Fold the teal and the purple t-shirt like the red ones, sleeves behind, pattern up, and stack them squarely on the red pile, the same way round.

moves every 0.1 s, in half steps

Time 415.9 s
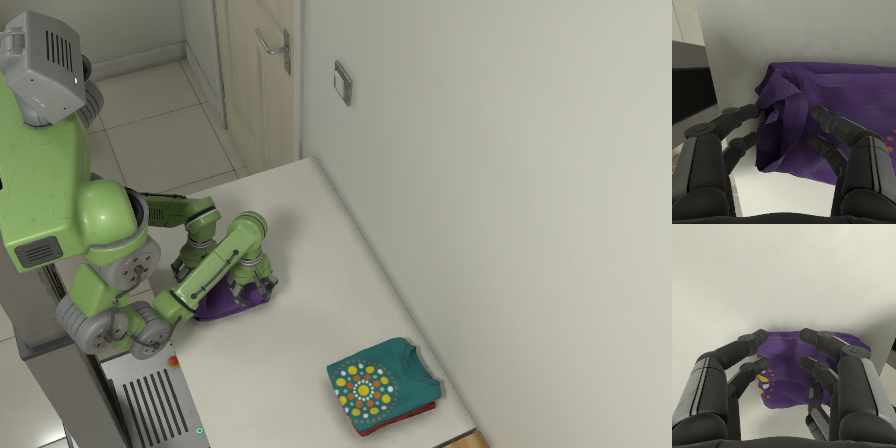C553 R468891494500600500410500457034t518475646i518525647m482525646r482475646e415847441 L431902510488599494589513543059t518538646i518462647m482463646r482537646e365851534

L480502495
L477502492
L474502490
L474502490
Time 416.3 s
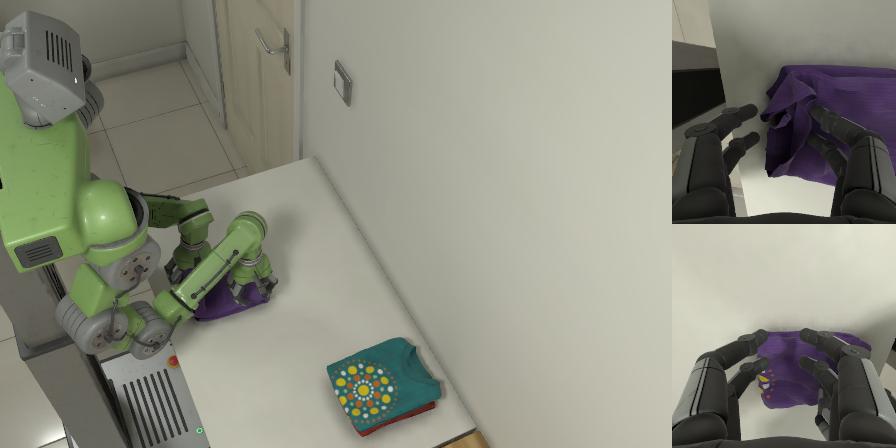C553 R468891494500600500410500457034t518475646i518525647m482525646r482475646e415847441 L427903509488599494589513543060t518538646i518462647m482463646r482537646e361851536

L474502490
L473502487
L471502487
L473502487
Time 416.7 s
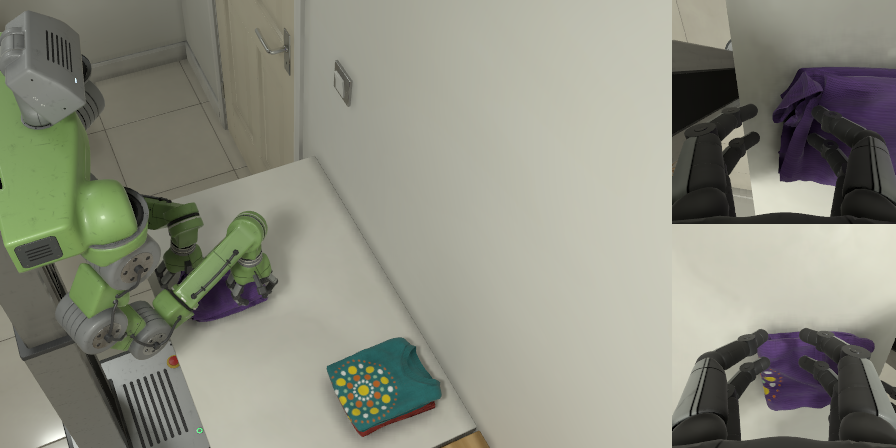C553 R468891494500600500410500457034t518475646i518525647m482525646r482475646e415847441 L421903507488599494589513543060t518538646i518462647m482463646r482537646e357851538

L475502488501500498500
L475502488
L471502487501500498500
L469502486
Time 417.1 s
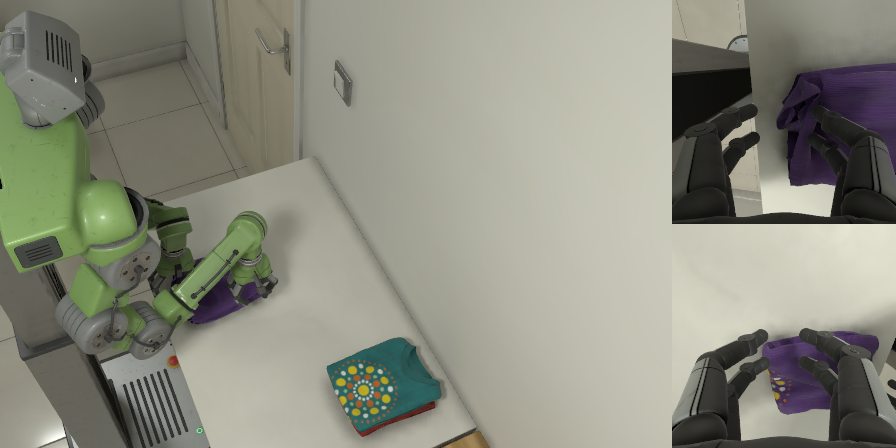C553 R468891494500600500410500457034t518475646i518525647m482525646r482475646e415847441 L416904504489599495590512543060t518538646i518462647m482463646r482537646e354851542

L471502487501500498500
L476500489
L484498492501500498500
L491494496
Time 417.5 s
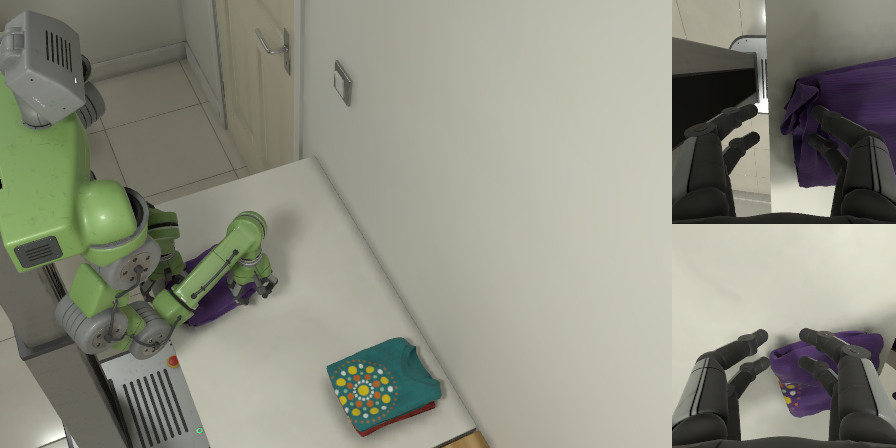C553 R468891494500600500410500457034t518475646i518525647m482525646r482475646e415847441 L411904502491599496590510543060t518538646i518462647m482463646r482537646e352850545

L496486498501500498500
L497480501501500498500
L497476501501500498500
L497472503501500498500
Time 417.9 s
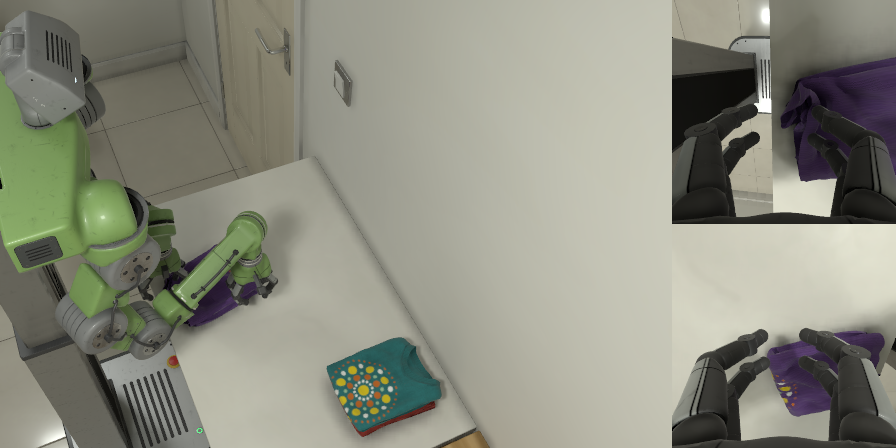C553 R468891494500600500410500457034t518475646i518525647m482525646r482475646e415847441 L410900502492600497590508543060t518538646i518462647m482463646r482537646e352849546

L497470501501500498500
L497474501501500498500
L497478501501500498500
L497482501
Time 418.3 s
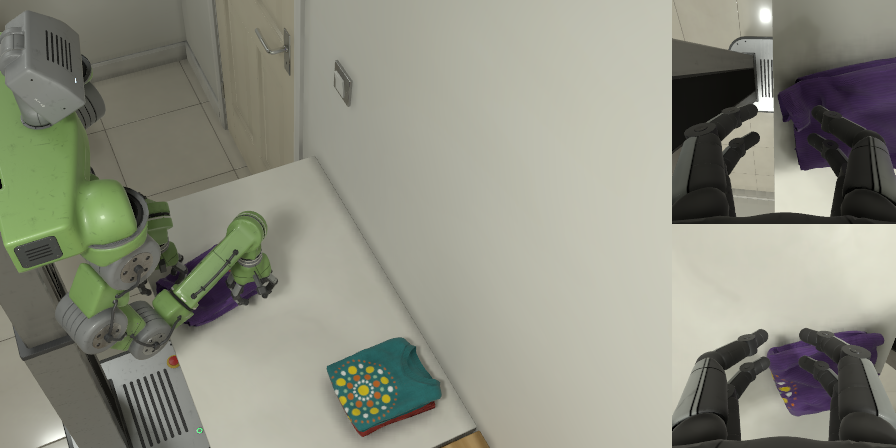C553 R468891494500600500410500457034t518475646i518525647m482525646r482475646e415847441 L410894503494600497590507543060t518538646i518462647m482463646r482537646e352848547

L499488502
L500492500
hold
hold
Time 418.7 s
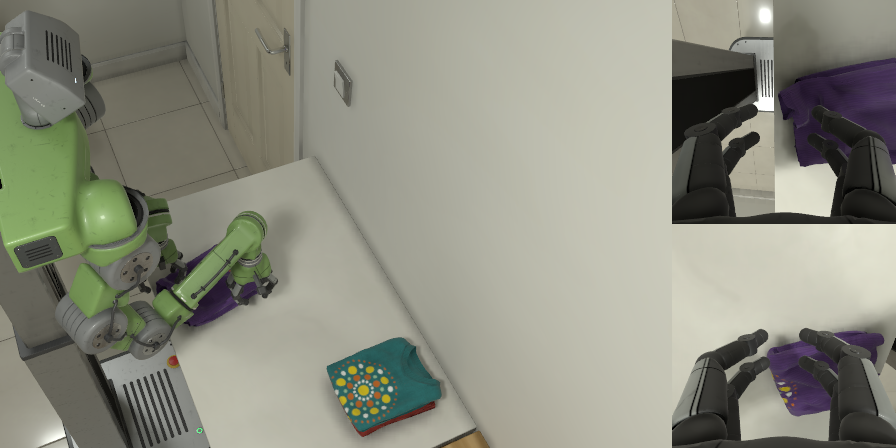C553 R468891494500600500410500457034t518475646i518525647m482525646r482475646e415847441 L410893503494600497590507543060t518538646i518462647m482463646r482537646e352847547

hold
R499500502500498500500 L503498503500498500500t500494500i500506500m500505500r500495500
R498500504 L508496510t500489500i500511500m500511500r500489500
R498498508499496502500 L515494520500496500500t500488500i500512500m500512500r500488500
R498498510498494504500 L524490529500494500500t500493499i500511498m500511498r500489498
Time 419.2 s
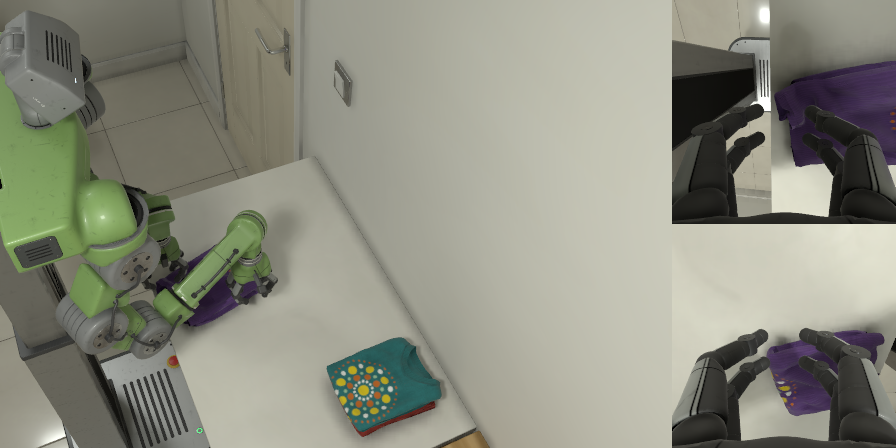C553 R468891495500600500410500455034t518475646i518525647m482525646r482475646e416847442 L412892505494600497589507545041t518528647i518471647m482471646r482529646e351847545

R498500514498492504500 L533490537502492501500t500499500i500501500m500501500r500499500
R496500518499490502500 L541490545502490501500t500497500i500504500m500504500r500497500
R496500522499488502500 L546490548502488501500t500487497i500517495m500517496r500484496
R495498524498488504500 L549492547502488501500t500499501i500500501m500500501r500500501
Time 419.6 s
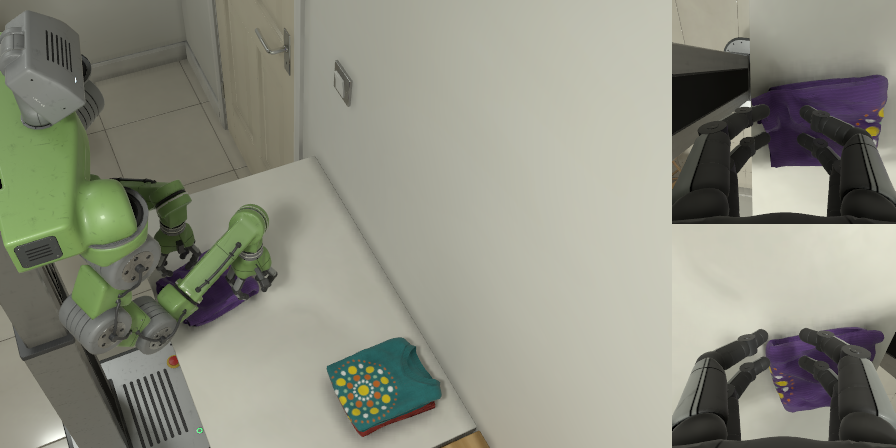C553 R467891499498600499414498449034t518475646i518525647m482525646r482475646e419847444 L420890514493600496586508551026t518522646i518480645m482479645r482521645e353846538

R495498524498490504500 L552496546502490501500t500503501i500495501
R495500526500490504500 L553498547500490500500m500491502
R494502528497490505500e508502510 L558502547500490500500e549492481
R492504532497488505500 L564504547500490500500r500501500
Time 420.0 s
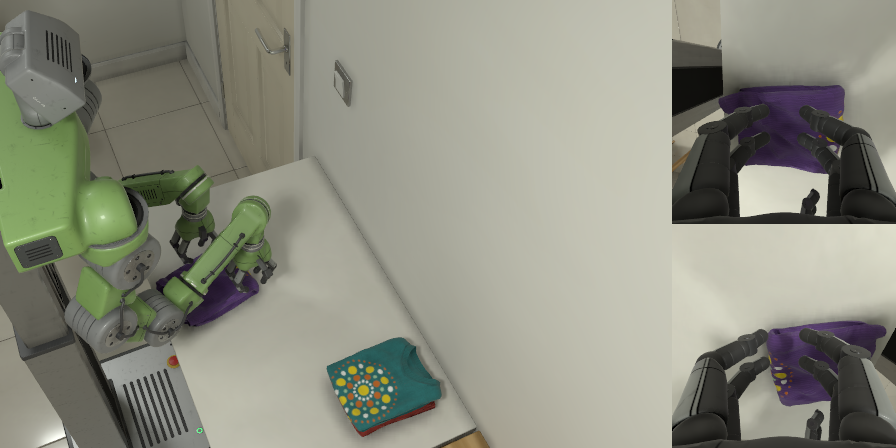C553 R466891504495600497418494443034t518475646i518525647m482525646r482475646e422846449 L431890524492600495581509557033t518525647i518475646m482475647r482525647e362845532

R491506533496488505500 L567508546500490500500
R492508532497490503500 L563512545498490499500
R495510526497494501500e508502512 L548516533498492499500e546502501
R496514518499496502500e507500514 L532520521500494500500
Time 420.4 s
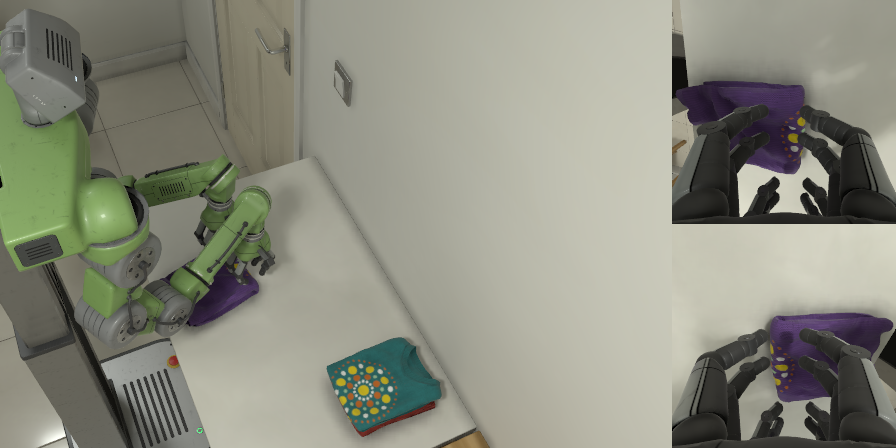C553 R465893511493600494423490437034t518475646i518525647m482525646r482475646e425845454 L444892533491599493577511562034t518525647i518475646m482475646r482525647e374845532

R498524508e506504507 L516528512
R499532502 L506534505
R500528500 L500528500
R500518500 L498518499
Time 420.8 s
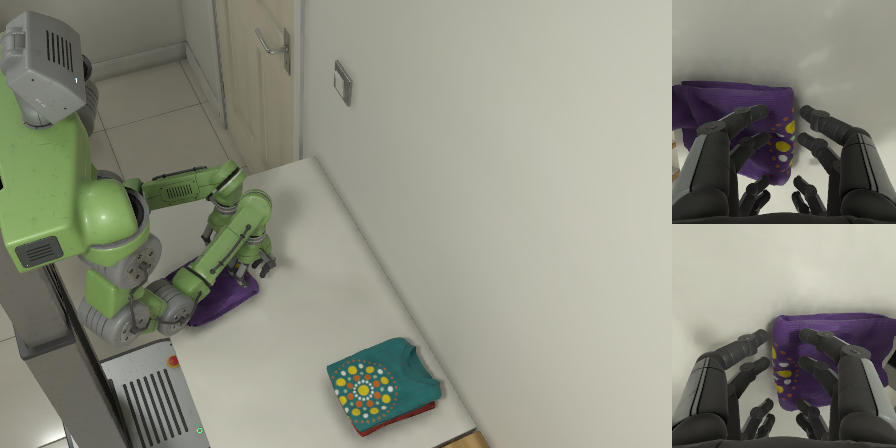C553 R465899512492599493423490437034t518475646i518525647m482525646r482475646e426847455 L447899535491599494576511564034t518525647i518475646m482475646r482525647e377848532

R500510500 L498510499
hold
hold
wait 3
R496498498 L499498497
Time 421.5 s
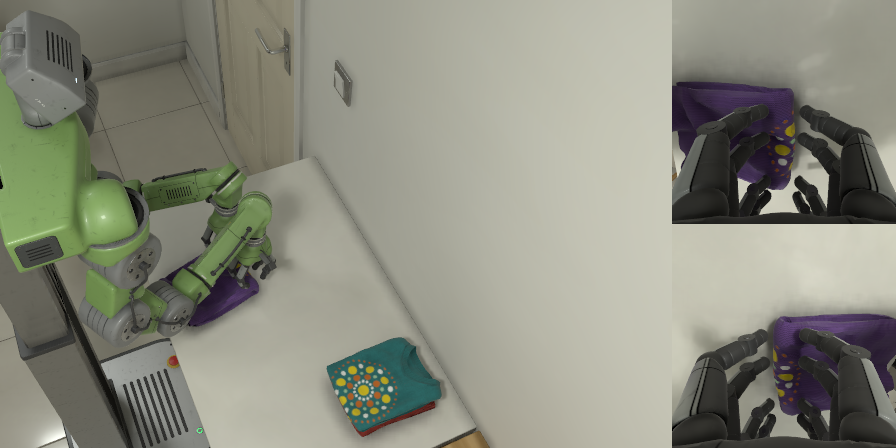C553 R465900513492599494423490437034t518475646i518525647m482525646r482475646e425848455 L447900535492599494577510563034t518525647i518475646m482475646r482525647e376848532

hold
hold
hold
R499502497 L498502499
R499508497 L498508499
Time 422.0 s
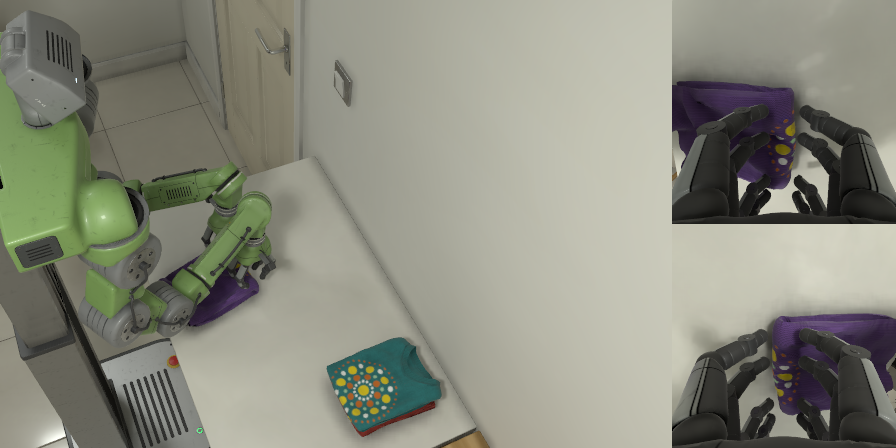C553 R465900512492599494423490437034t518475646i518525647m482525646r482475646e425848454 L447900535492599494577510564034t518525647i518475646m482475646r482525647e376848532

R500514500 L498514499
R500520500 L498520499
R498522499 L498522499
R498522499 L498522499
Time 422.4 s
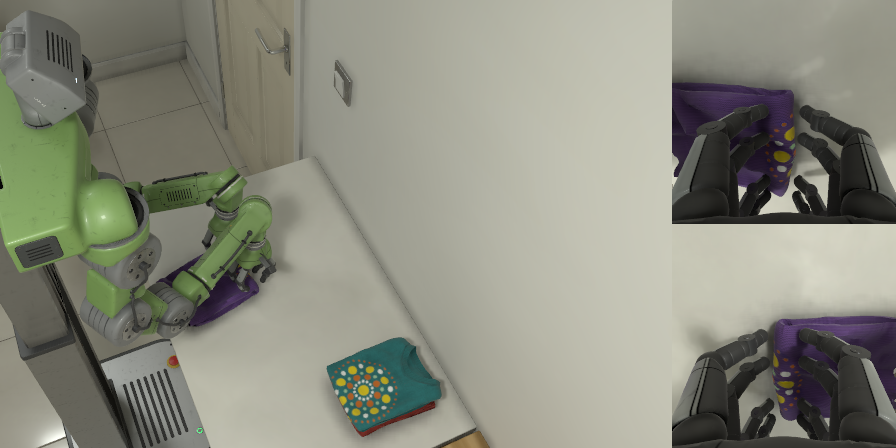C553 R465904512492599493423490437034t518475646i518525647m482525646r482475646e425849454 L447904535491599494577511563034t518525647i518475646m482475646r482525647e376850532

R500522500 L498522499
R498522499 L498522499
R498516499 L500516500
R498510499 L498510499
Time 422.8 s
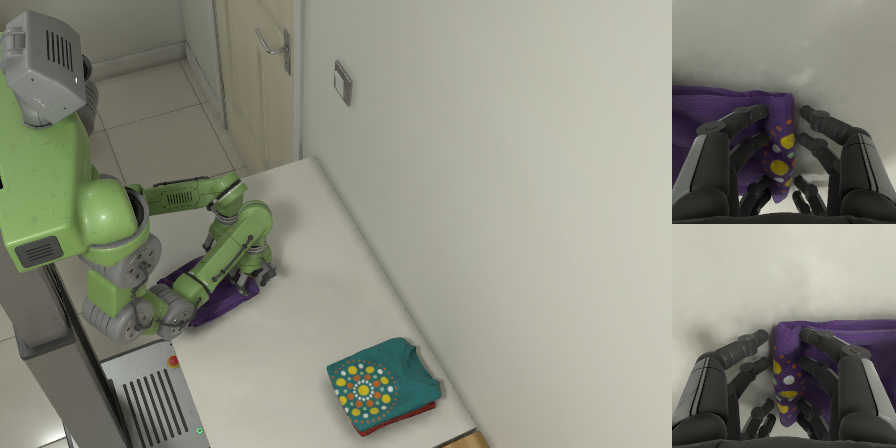C553 R465908513492599493423490437034t518475646i518525646m482525646r482475646e425850454 L447908535491599494577511564034t518525647i518475646m482475646r482525647e376851532

L498506499
hold
Li500500501
hold
R499502497t500502500i500498500m500498500r500502500 Lt500497500i500502501m500502501r500497500
R499502497499500502500t500504500i500495500m500496500r500504500 L496502498498500499500t500495500i500505500m500504500r500495500
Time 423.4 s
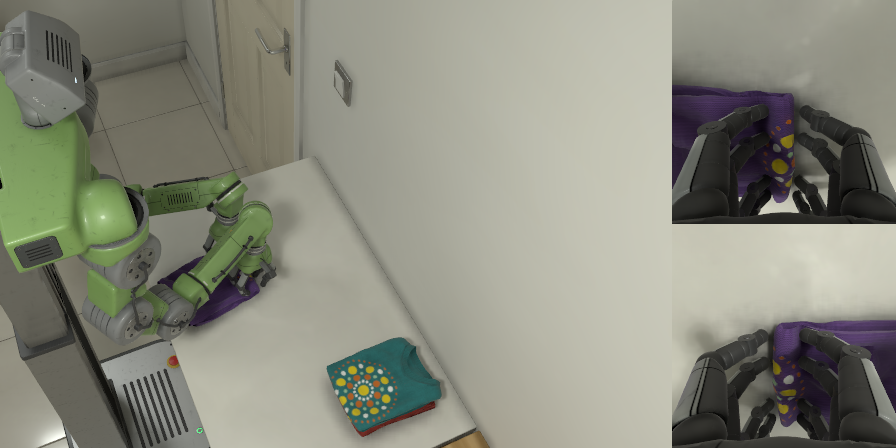C553 R465909513492599494423490437034t518476646i518525646m482525646r482475646e425850454 L447909535492599493577511563033t518524647i518475647m482475646r482525647e376851532

R497502497497500503500t500504500r500504500 L496502498497500501500t500495500m500505500r500495500
R497500497497500503500t500504500i500496500m500496500r500504500 L496502498498500504500t500495500i500505500m500505500r500495500
R497500497497500503500t500504500i500495500m500496500r500504500 L496502498498500504500t500495500i500505500m500505500r500495500
R496502498496500505500t500504500m500496500r500504500 L496502498496500505500t500495500m500505500r500495500
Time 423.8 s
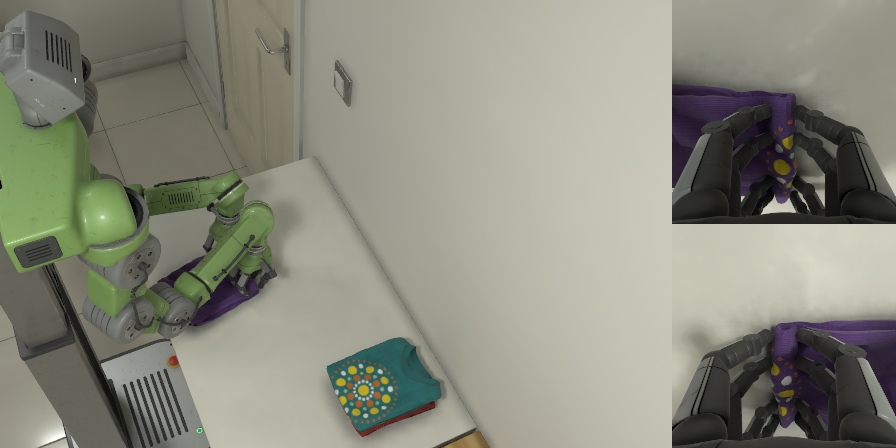C553 R465909512490599491424487437024t518481646i518520646m482521646r482479646e426850455 L446909534490599492576513563022t518518647i518479647m482480647r482519647e376851532

R496502498496500505500t500504500i500495500m500496500r500504500 L496502498496500505500t500495500i500505500m500505500r500495500
R495500496497500505500t500504500i500495500m500496500r500504500 L496502498497500503500t500494500i500505500m500505500r500495500
R495500496498500504500t500504500i500495500m500496500r500504500 L495502497497500503500t500494500i500505500m500505500r500495500
R495502496497500503500t500504500i500495500m500496500r500505500 L493502497497500505500t500494500i500506500m500506500r500494500
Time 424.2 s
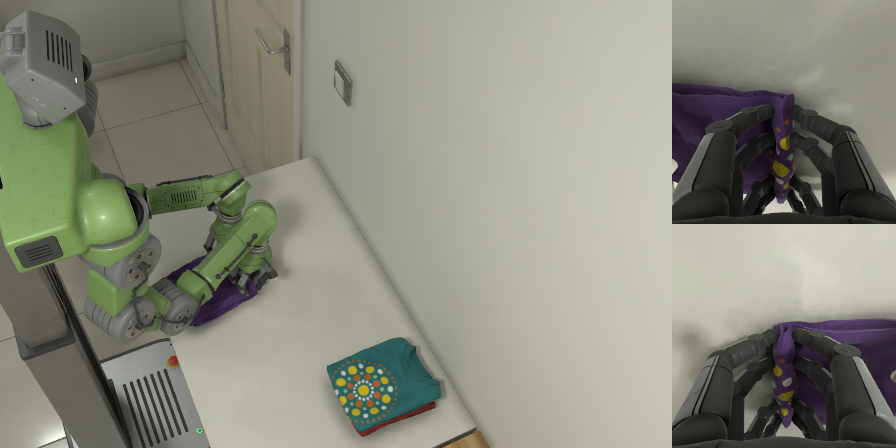C553 R464909511486598489424482437015t518486646i518516647m482517646r482483647e427849456 L446909534487598488576518563014t518512647i518482647m482484647r482514647e378850532

R497502497496500505500t500504500i500494500m500496500r500505500 L495502496497500505500t500493499m500506499r500494499
R497500497496500505500t500505500i500494500m500495500r500505500 L495504496496500505500t500493499i500506499m500507499r500493499
R495502496496500505500t500505500i500493499m500495500r500506500 L495504497497500503500t500493499i500507499m500507499r500494499
R495502496496500505500t500505500i500492499m500495500r500506500 L495502497497500503500t500498499i500503499r500494499
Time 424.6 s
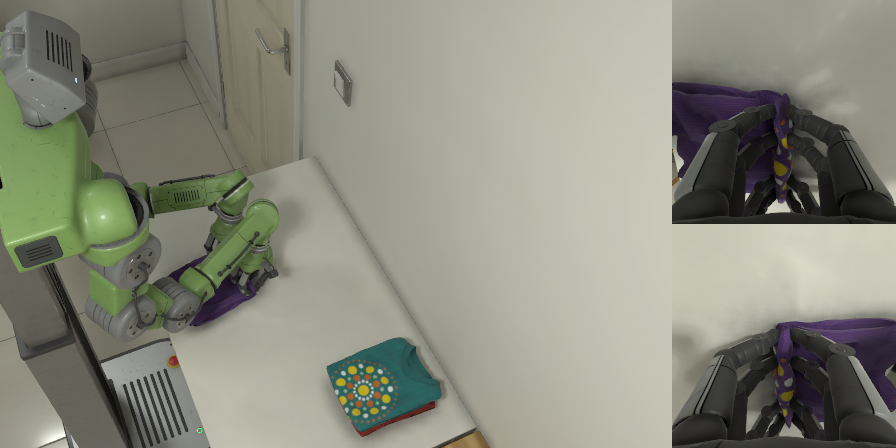C553 R464909511483598486425478438008t518489647i518513648m482514647r482487647e428848458 L445909533483598486575522562007t518507648i518484648m482487648r482509647e379850532

R495502496i500495499m500494500r500507500 L493502497497500503500m500502499r500494500
Rt500501499i500497499m500493500r500508499 L495504497498500504500r500493499
Ri500497498m500492499r500504499 Lr500492499
Rt500509496i500487494m500488495r500513494 Lt500493497i500510497m500511496r500490495
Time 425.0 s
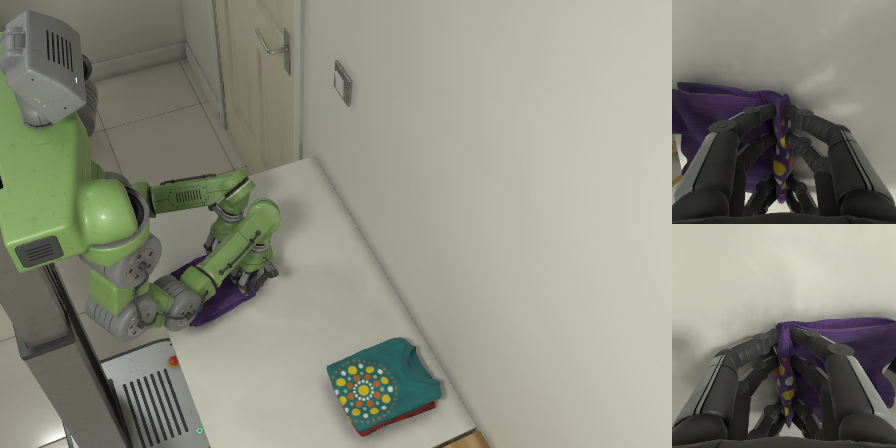C553 R463909511482597485425477438008t518489647i518513648m482513649r482488649e429848458 L445909533481597485575524562008t518508647i518484647m482485648r482507648e380850532

Rt500521490i500471485m500473485r500528484 Lt500482491i500526488m500528486r500475485
Rt500530483i500459473m500461473r500541472 L496502498t500473484i500539477m500541475r500463473
Rt500531481i500456470m500459470r500542470 Lt500471481i500540473m500544470r500460469
Li500540473
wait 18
R497498497 L496500498
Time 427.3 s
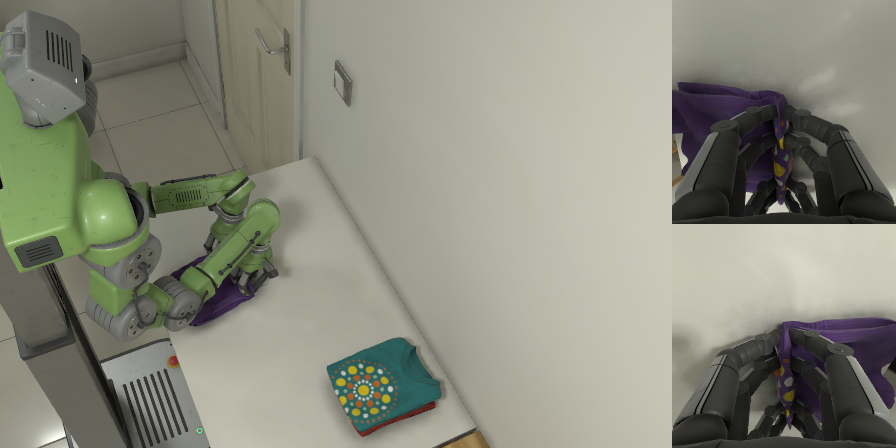C553 R463909511482597485425477438003t518492646i518511647m482510647r482491646e429848458 L445909533481597485575524562003t518505646i518487646m482487647r482505647e380850532

R497494497 L496496498501500498500
R497488497i500457470 L496488498
R498482499501500498500 L496480498503500497500
R498472499504500495500 L496472498504500495500
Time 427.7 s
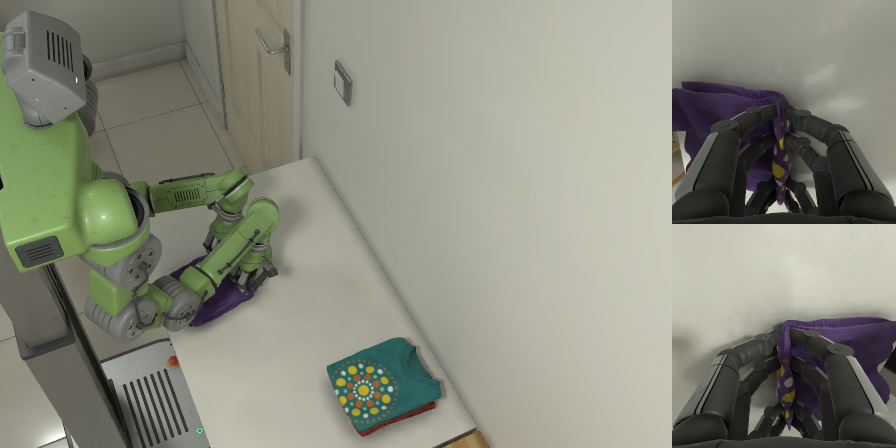C553 R463907511482597485425477438003t518492646i518511647m482510647r482491646e428848458 L445907533483597486575523562002t518505646i518487646m482487647r482505647e379849532

R498466499505500494500 L498466499504500495500
R497458497505500494500 L499458497505500494500
R499452497506500492500 L499452497506500492500
R501444498509500491500m500460471 L501444498510502489500
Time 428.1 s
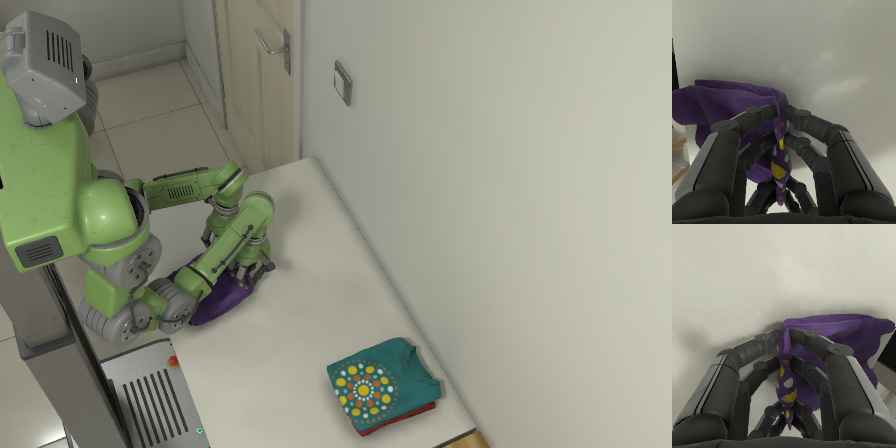C553 R463898510488599490424484437003t518492646i518511647m482510647r482491647e426846455 L445898533488599489576516563002t518505646i518487646m482487647r482505647e377847532

R502440496510502487500 L503440497512502488500
R505438494511504485500 L509438495513504486500
R508438493512504484500 L511438494514504484500
R510438492515504483500 L515438496515506483500
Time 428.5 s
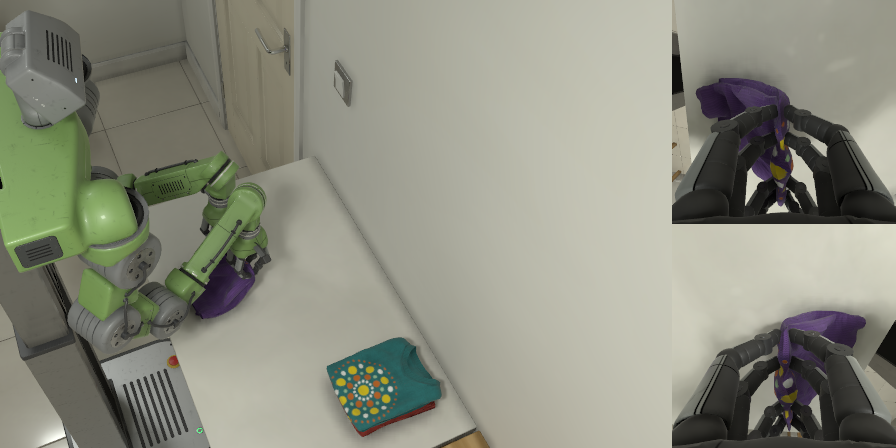C553 R465885510498600499422497438003t518492647i518511647m482510646r482490647e423843451 L447885533498600499578502562002t518505646i518487646m482487647r482505647e374844532

R512440492513506482500m500460472 L518438495513506482500
R514440493512506484500 L518440495512506484500
R514442493509506484500 L520442496510506483500
R518442491509508484500 L522444495510506483500
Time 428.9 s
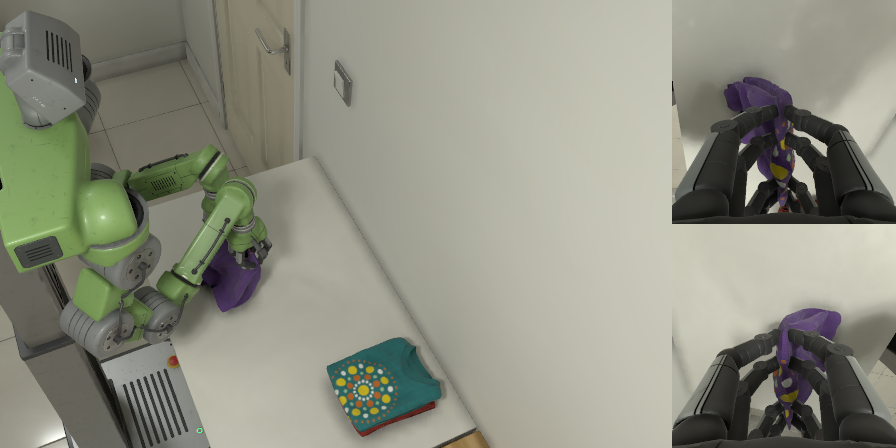C553 R468873509511599508420513442003t518492647i518510647m482510646r482490647e420842447 L451872532511599507580487558002t519505646i518487646m482488647r482505647e374841532

R519444491510508483500 L527444495511508485500
R522446490510508483500 L530444496511508485500m500542471
R525446489509508484500 L531446495510508483500
R527446490509508484500 L534446494510508483500
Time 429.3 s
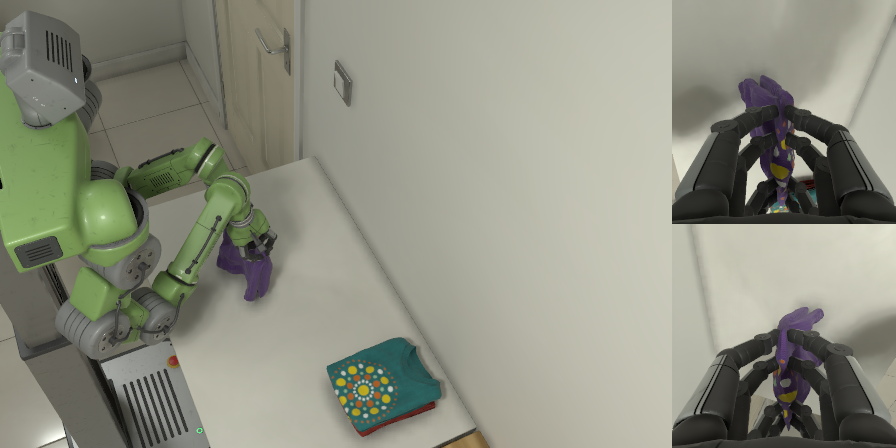C553 R473861507523596514419527448003t518492647i518510646m482509646r482490647e419840446 L458861531523596514581473552002t519505646i518487646m482488647r482505647e377838531

R528448491509508484500 L533446495511508485500
R528448491509508484500 L533448495511508485500
R529448489509506484500 L536450494509508484500
R529450489509506486500 L536450493509506486500
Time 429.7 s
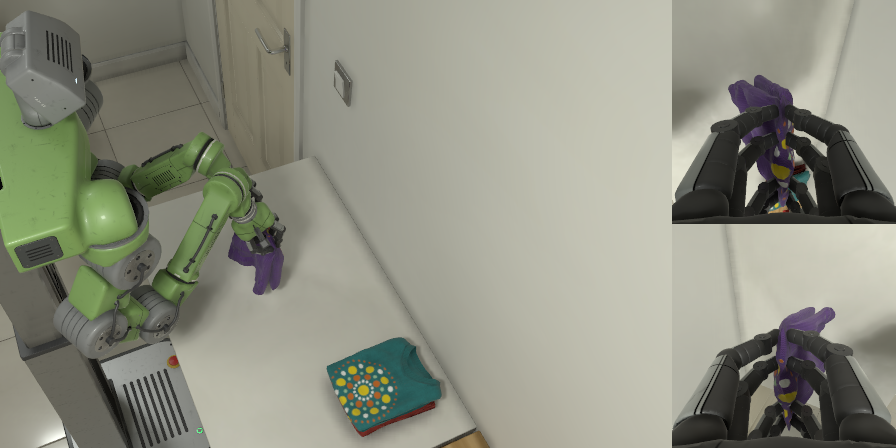C553 R480850505534592519420539455003t518491647i518510646m482509646r482490647e420839446 L466850530534592519580461545002t519505646i518487646m482488646r482506647e383836530

R530450492509506486500 L536450494509506486500e527484495
R533450491509506486500 L536450494509506486500e525486494
R533452491507506485500 L536454493507504485500e528490493
R530458492506504487500i500459472m500462474r500543469 L535456492506504487500e528492493
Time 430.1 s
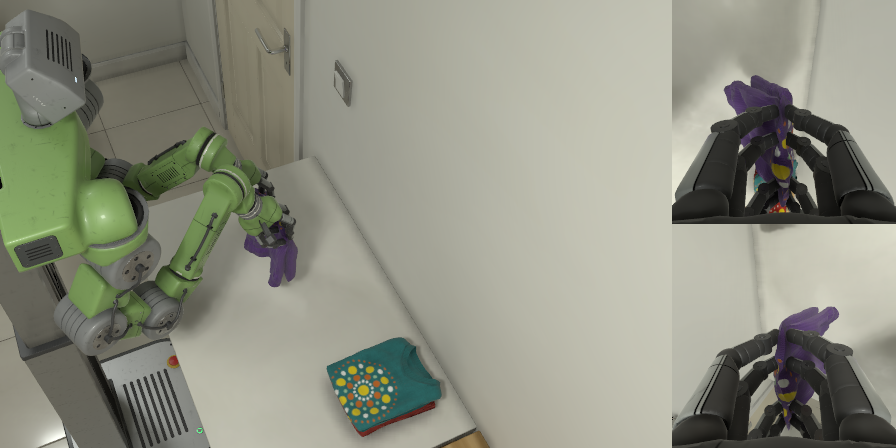C553 R488840503543587523422549460002t518491647i518510646m482508645r482489647e422838448 L474840529543587523578451540002t519505646i518488646m482488646r482506647e389833528

R528462493505504489500 L531460495506504487500e528492493
R525468494504504491500 L527468495505504489500e522494495
R520472494503502493500 L522474495503502493500
R515478496503502493500 L517478497503502495500
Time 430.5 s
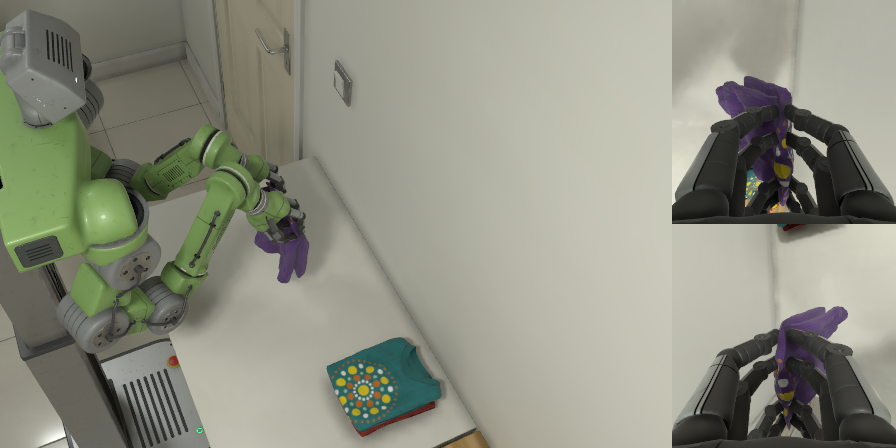C553 R494833502549583525425555464002t518491647i518509646m482508645r482489647e425837451 L481833528549584525575445537002t519505646i518488645m482488646r482506647e394831527

R512482497 L512482497503502495500
R508488497 L507488499i500539475
R503492499501500498500 L503492499502500496500
R500496500
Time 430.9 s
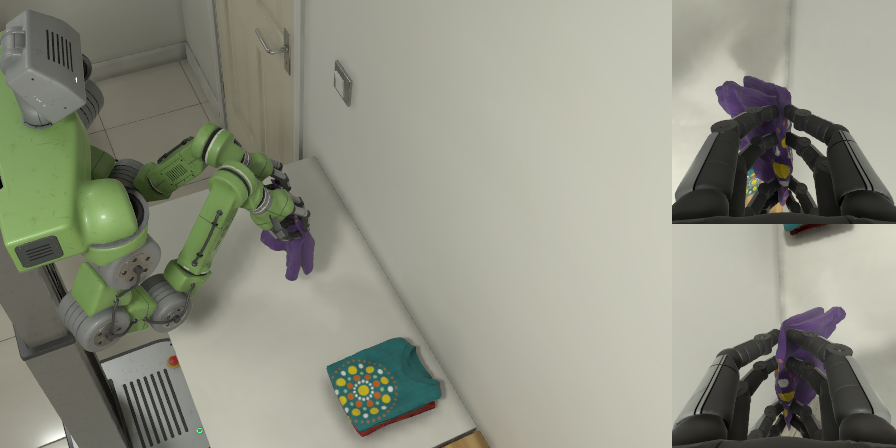C553 R496830502551582525426557465002t518491647i518509646m482508645r482489647e426836451 L484830528551582525574443535002t519505646i518488645m482488646r482506647e396830526

L498498499
hold
hold
hold
